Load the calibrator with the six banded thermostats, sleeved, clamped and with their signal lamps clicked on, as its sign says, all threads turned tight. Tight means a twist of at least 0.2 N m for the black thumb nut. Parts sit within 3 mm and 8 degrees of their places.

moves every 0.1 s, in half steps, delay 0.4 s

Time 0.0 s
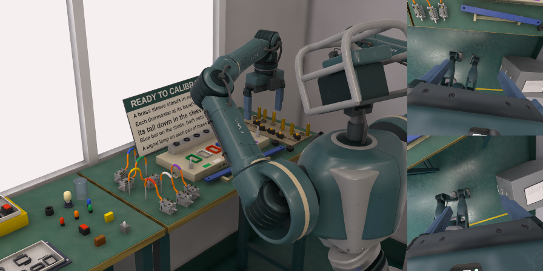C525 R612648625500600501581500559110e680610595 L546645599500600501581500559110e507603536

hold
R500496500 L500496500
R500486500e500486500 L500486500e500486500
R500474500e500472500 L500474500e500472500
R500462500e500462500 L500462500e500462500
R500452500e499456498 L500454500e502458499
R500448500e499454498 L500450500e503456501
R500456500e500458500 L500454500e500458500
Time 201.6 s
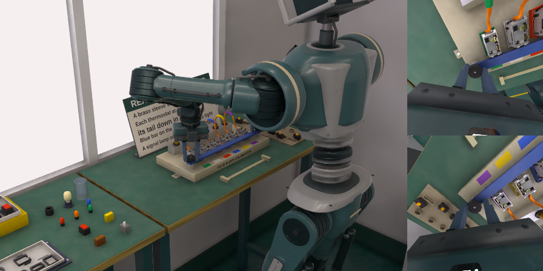C525 R553700693500600501413501451037e626650705 L491698629500600502599500517028e464611566

R500500500500384500500
R500498500500384500500
R500498500500384500500
R499500498500412500486
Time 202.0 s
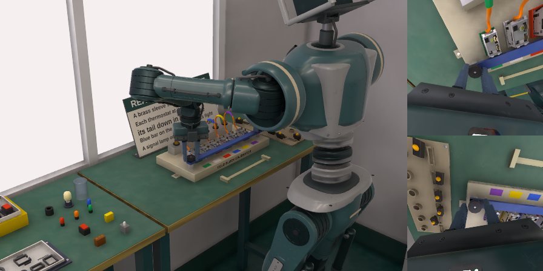C525 R553700693501600501481501402037e626647707 L491698629500600502599500517028e464611566

R500500500500458500500
hold
hold
hold
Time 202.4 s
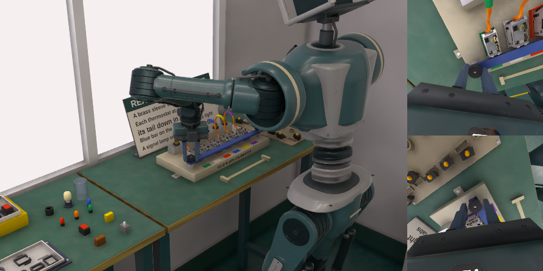C525 R553700693500600501557501418036e626643708 L491698629500600502599500517028e464611566

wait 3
R500500500500546500500
R500500500500592500500
R500500500500610500500
R500500500500472500500 L500500500500500500500
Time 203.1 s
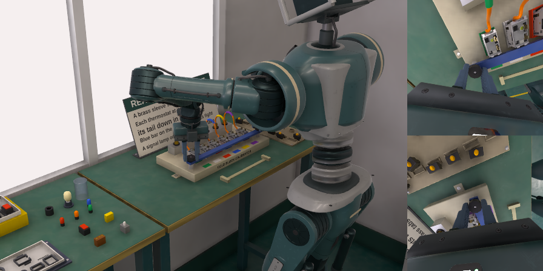C525 R553700693500600501561500421028e626643709 L491698629500600502599500517028e464611566

hold
hold
hold
hold
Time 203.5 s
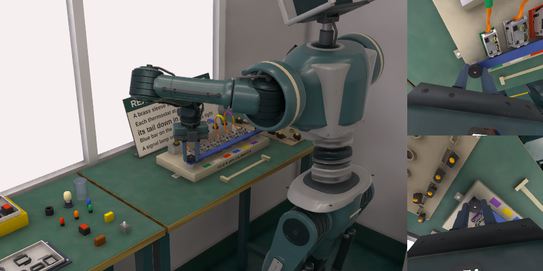C525 R553700694501600501513501401029e626645708 L491698629500600502599500517028e464611566

R500500500500520500500
R500500500500540500500
R500500500500532500500
hold
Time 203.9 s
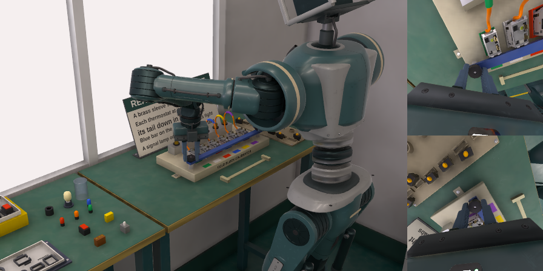C525 R553700694500600501543501410028e626644708 L491698629500600502599500517028e464611566

hold
R500500500500504500512 L500500500500500500512
hold
hold
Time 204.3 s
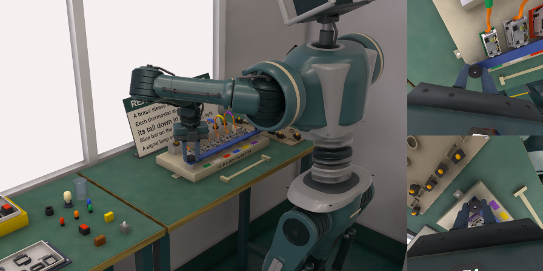C525 R553700694500600501526501403028e626645708 L491698629500600502599500517028e464611566

hold
hold
hold
R500472500500498500500 L499476498
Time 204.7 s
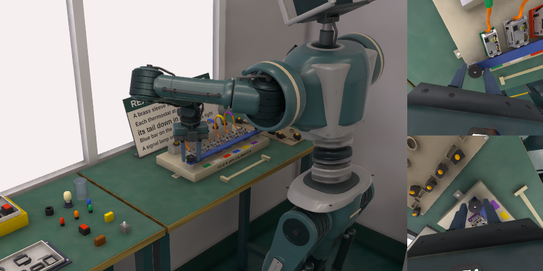C525 R553700694500600501525501403040e626645708 L491699629500600502599500517040e464611566

R504450500500488500491 L496454493500496500500
R516454505500462500500 L481450471500488500500
R526472511500436500500 L467460447500478500500
R531486513500422500500 L454474431500470500500
R534496514500418500500 L448488423499466498500
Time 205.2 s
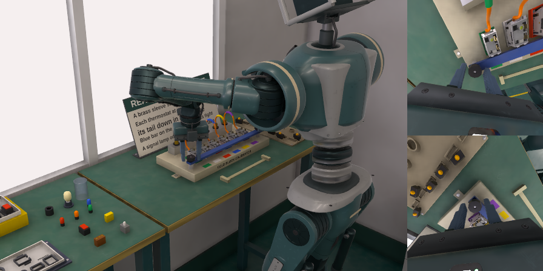C525 R553696694500600501526501403040e626643709 L491695629500600502599500517040e464608564

R534502514500416500500 L445492418497466499500e510500401
R534502514502414499500 L445492418498466501500e517502402
R532500515502416499500 L447492422500466500500e524508410
R532500515500416500500 L447492422500466500500
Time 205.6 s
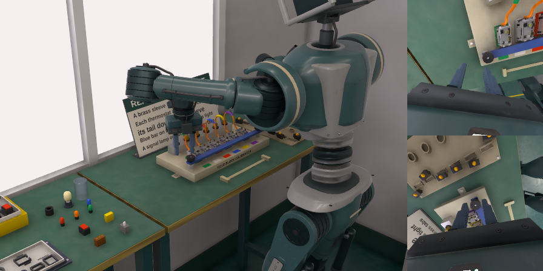C525 R559690696500600501568500427031e634638709 L483687617500600502594499535040e464607545

R534500514499416498500 L453492430498468501500
R534500514501416497500 L461494441498474501500
R533504517500416500500 L470496459498482501500
R530512514500422500500 L479496472500488500500
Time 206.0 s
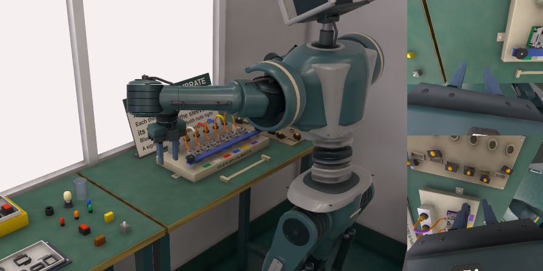C525 R566690699500600501598500482031e642634709 L471686600500600502581499558040e470608524

R522538509500444500500 L490496485500494500500
R512562505500470500500
R504558503500488500500
R500540500
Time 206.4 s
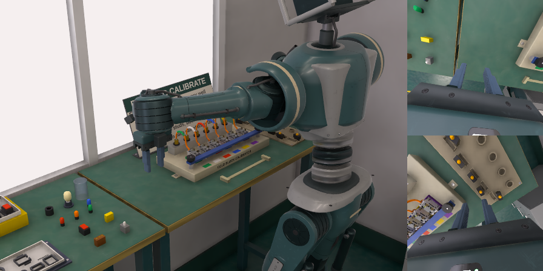C525 R574691703500600501590500544031e649631707 L463685588500600502570499571040e474611514

R500522500
hold
hold
hold
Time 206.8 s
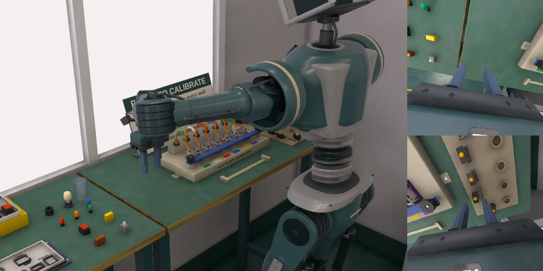C525 R576702704500600501579500562031e650634706 L462684587500600502569499572040e475612514

hold
R500520500500502500500
R500538500500504500500
R502540499
R500530500
R500518500
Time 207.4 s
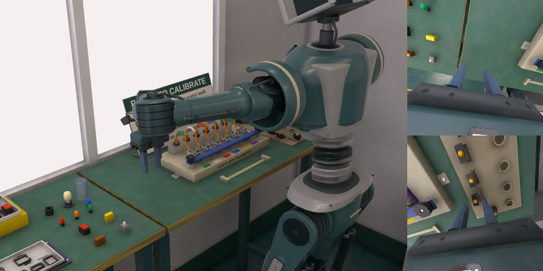C525 R576704704500600501579500561031e649635706 L462684587500600502569499572040e475612514

hold
hold
R500500500500500500469
hold
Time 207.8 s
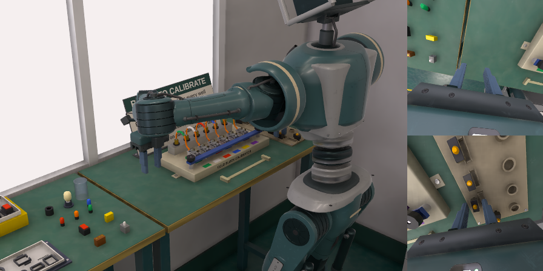C525 R576712704500600501580499560031e648637706 L463684587500600502569499572040e475612514

hold
hold
hold
hold
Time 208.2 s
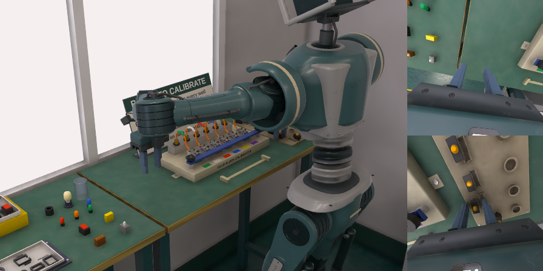C525 R576712704500600501580499560024e648637706 L462684587500600502569499572040e475612514

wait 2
R497474499
R496448497
R490434494
R482430487
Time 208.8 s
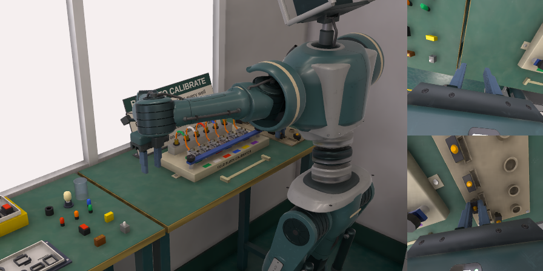C525 R576712704500600501580499560014e648637706 L462684587500600502569499572040e475612514

R466434477501498497500e468488516
R452442466
R434458455500496500500
R424476447
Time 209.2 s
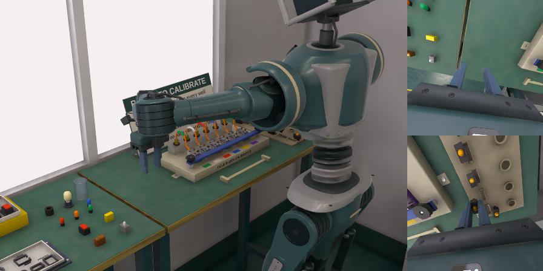C525 R575701702500600501580500560014e648634707 L463684587500600502569499572040e475612514

R417488443500496500500
R414496441500494500500
R414500441
R417502441500496500500
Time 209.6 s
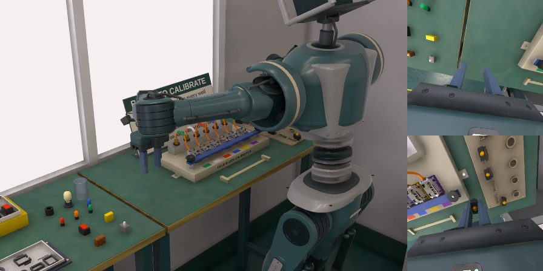C525 R562690694500600501579499562014e632635710 L463684587500600502569499572040e475612514

R415500442501496502500
R415500442501496502500
R417500441498496501500
R414500441498494501500
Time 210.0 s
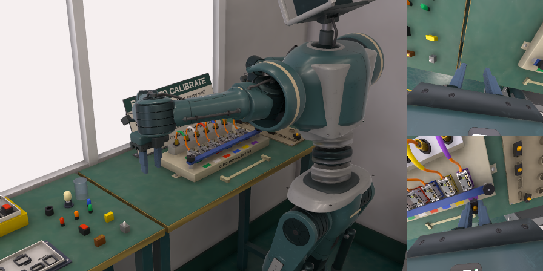C525 R544689681501600501577499564014e609640709 L462684587500600502569499572040e475612514

R414500441
R417500441501496502500
R417500441501496502500
R417502443501496502500
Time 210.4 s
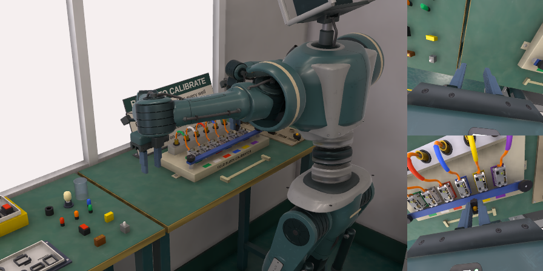C525 R525689668501600501574499567014e587641701 L462684587500600502569499572040e475612514

R427508449501496502500
R439512459499496503500
R461520475
R480526488
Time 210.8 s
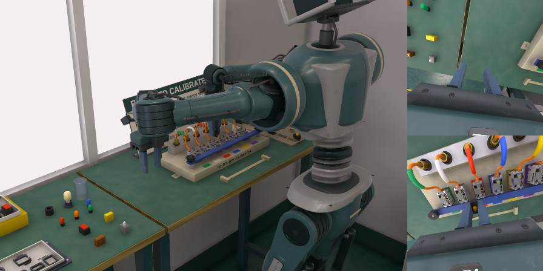C525 R506689655501600502572498569014e569640689 L463684587500600502569499572040e475612514

R494518496
hold
hold
hold
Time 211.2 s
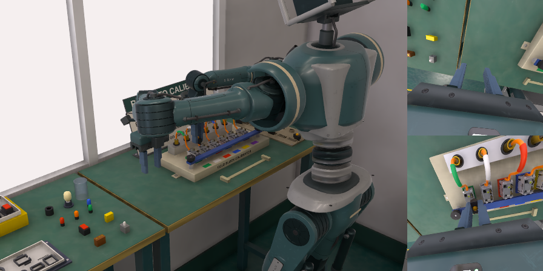C525 R495693648500600502571499571014e562640680 L462684587500600502569499572040e475612514

hold
R500506500
R500514500
R500516500e502514495
R500514500
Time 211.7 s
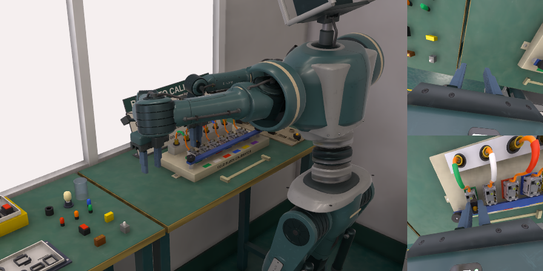C525 R494694647499600502571499571014e562640680 L462684587500600502569499572040e475612514

R500508500500498500500
hold
hold
hold
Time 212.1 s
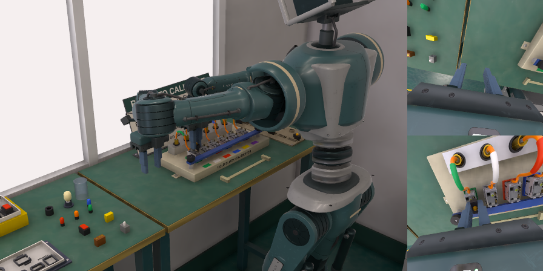C525 R494697647500600502571499571014e562642679 L463684587500600502569499572040e475612514

R500508500
R500518500
R500524500
R500530500 L498502501
R500532500
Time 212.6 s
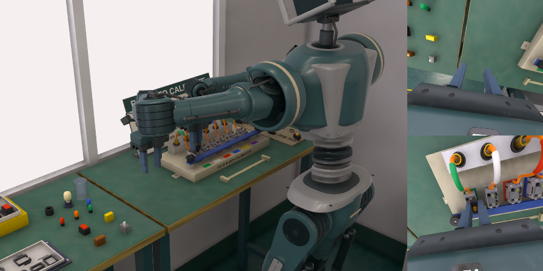C525 R494698647499600502570499571014e562642679 L463684587500600502569499572040e475612514

hold
hold
R500538500
R500544500
R500546500
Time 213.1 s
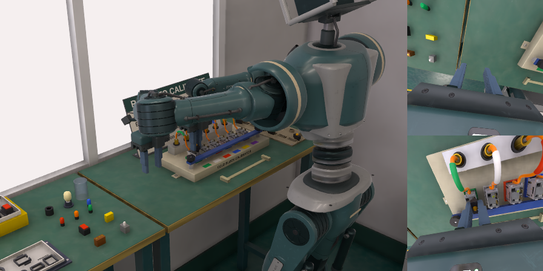C525 R494698647499600502570499571014e562642679 L463684587499600502569499572040e475611514

hold
hold
R500528500
R500516500
R500506500
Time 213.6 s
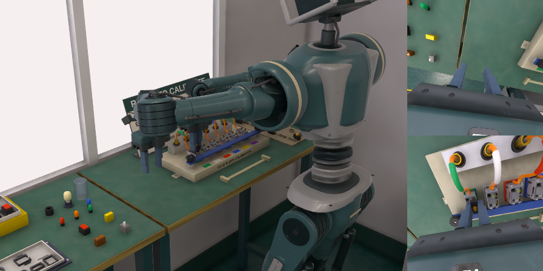C525 R494698647499600502570499571014e562642679 L463684587499600502569499572040e475611514

R499500498
R499496498
R500494500
hold
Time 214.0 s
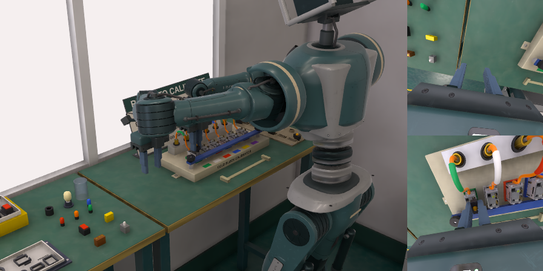C525 R494698647500600502570499571014e562642679 L462684587500600502569499572040e475612514

hold
R500500500
hold
hold
hold
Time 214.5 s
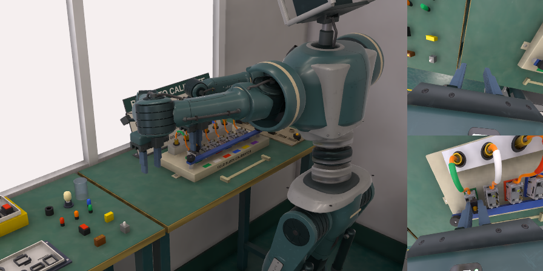C525 R494698647499600502570499571014e562642679 L462684587500600502569499572040e475612514

R502500499500500500515
hold
R500500500
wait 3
R501470502
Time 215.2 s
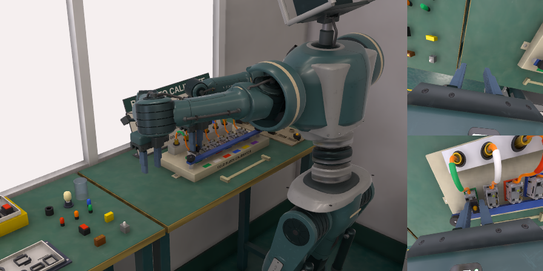C525 R494698647499600502570499571028e562642679 L462684587500600502569499572040e475612514

R503442505
R513432516
R529436530499502498503
R549456556
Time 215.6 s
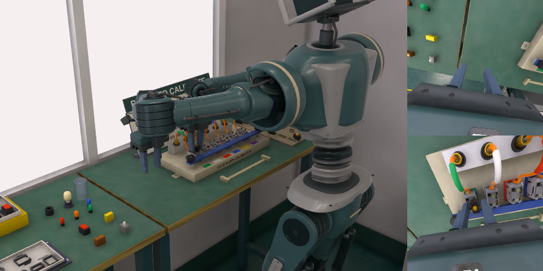C525 R494695647500600502570499571029e562641680 L462684587500600502569499572040e475612514

R562480574500500500500
R570492581e575508563
R573498582
R571502583
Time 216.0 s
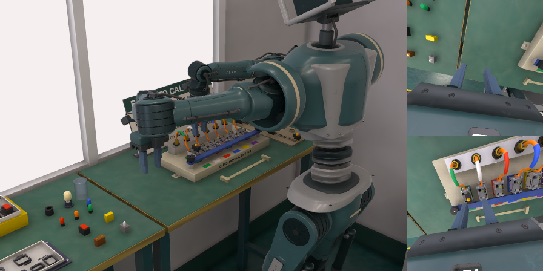C525 R500682654500600501571499571032e567635688 L462684587500600502569499572040e475612514

R571500583
R571500583
R571502583
R571502583
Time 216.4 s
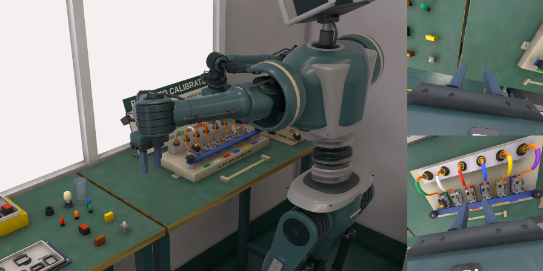C525 R516681672499600501571500571032e585636702 L462684587500600502569499572040e475612514

R571500583
R572500585
R571502583
R570510581
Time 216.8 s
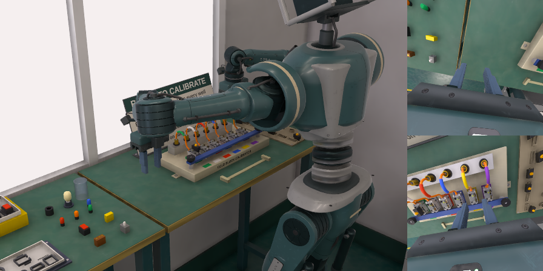C525 R532681691499600501571500571032e604635710 L462684587500600502569499572040e475612514

R569522579
R558542567501500497500
R546560555
R530572537
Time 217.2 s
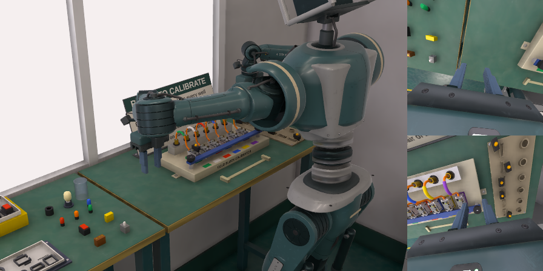C525 R548682709500600501571500571032e623632712 L462684587500600502569499572040e475612514

R518572522
R509558509
R504540503
R500522500
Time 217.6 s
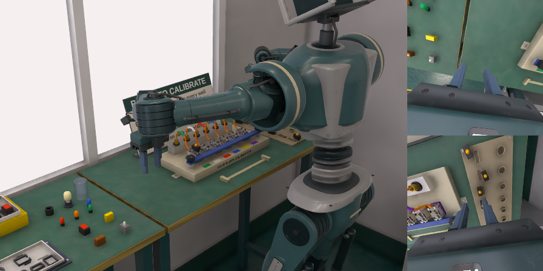C525 R559694721501600501571499571032e632634711 L462684587500600502569499572040e475612514

hold
hold
hold
hold
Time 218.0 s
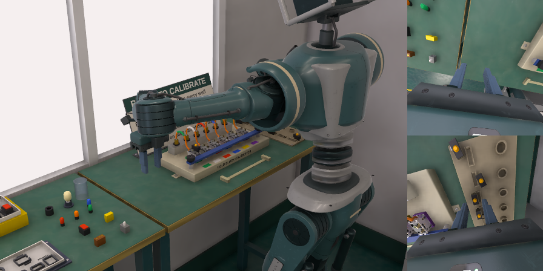C525 R560704723501600501570499571032e633637710 L462684587500600502569499572040e475612514

R500520500
R501538502
R501542502
R500530500
R499518498
hold
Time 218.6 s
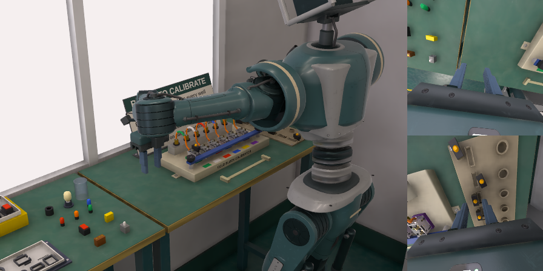C525 R560705723501600501571498571032e632638710 L462684587500600502569499572040e475612514

hold
R500498500500500500468
hold
hold
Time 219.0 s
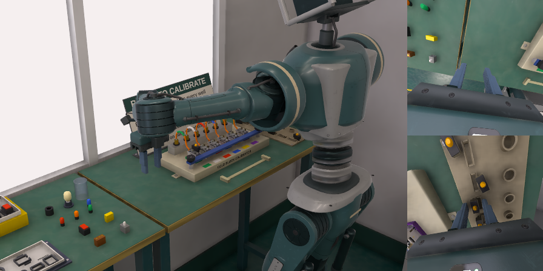C525 R560712723501600501570498571032e631641709 L462684587500600502569499572040e475612514

hold
hold
hold
hold
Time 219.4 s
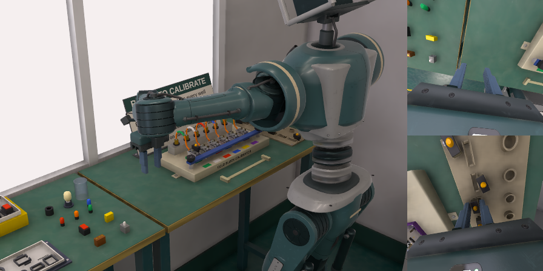C525 R560712723501600501570498571015e631641709 L462684587500600502569499572040e475612514

hold
R500474500
R500444500
R500426500
R498422496
R493420490
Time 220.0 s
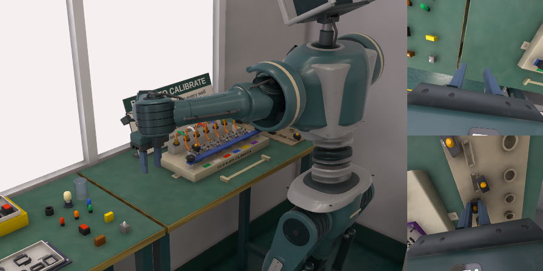C525 R560710723501600501570498571014e632640709 L462684587500600502569499572040e475612514

R484424481
R472432467
R459440449
R444458434
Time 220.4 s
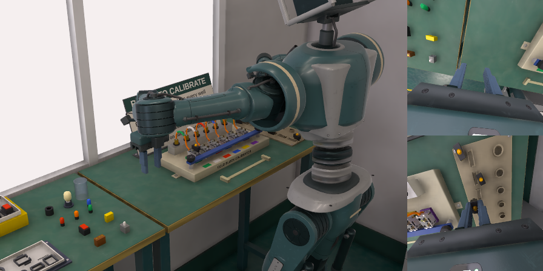C525 R559693722501600501571499571014e633634711 L462684587500600502569499572040e475612514

R434476423
R430490419
R430496419
R430500414
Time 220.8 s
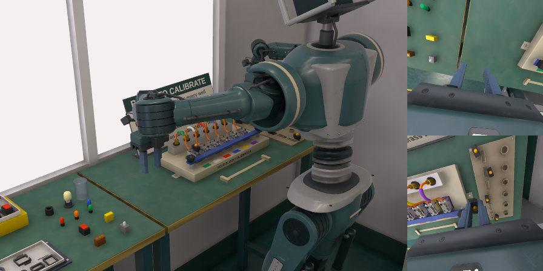C525 R550680711501600501571499571014e624632712 L462684587500600502569499572040e475612514

R431502416
R429502417
R430500419499500503500
R432500418
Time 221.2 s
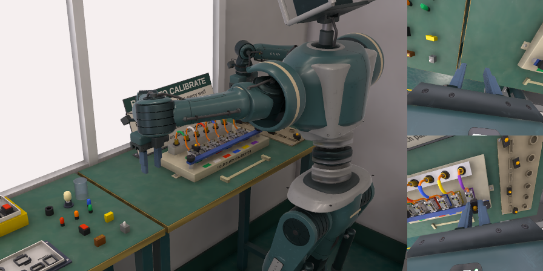C525 R535679693501600501571498571014e606634710 L462684587500600502569499572040e475612514

R431502416
R432514418
R437528424
R451546442
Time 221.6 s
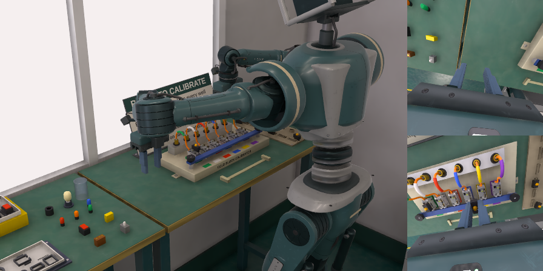C525 R521679677500600501571499571014e592635705 L462684587500600502569499572040e475612514

R467558461
R484552481
R494540492
R499520498
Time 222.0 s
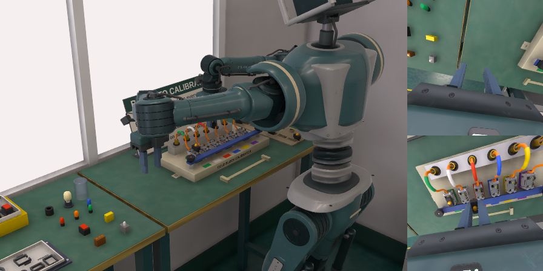C525 R506685659500600501571499571014e572637692 L462684587500600502569499572040e475612514

R500506500500498500500
hold
hold
hold
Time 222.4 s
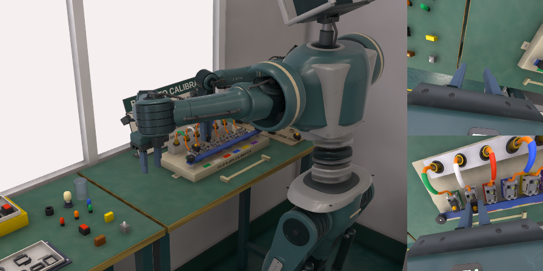C525 R503694656500600501571499571014e570641689 L462684587500600502569499572040e475612514

R500508500
R499516503
R498518501500498500500
R500514500
R500508500
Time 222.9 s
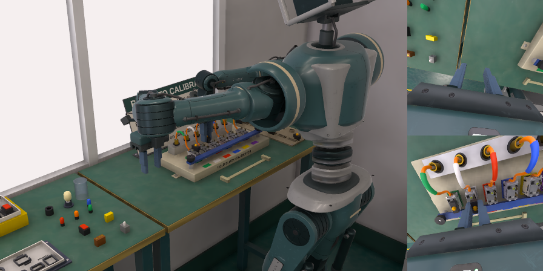C525 R503694656500600501570499571014e570641689 L462684587500600502569499572040e475612514

hold
hold
hold
R500512500
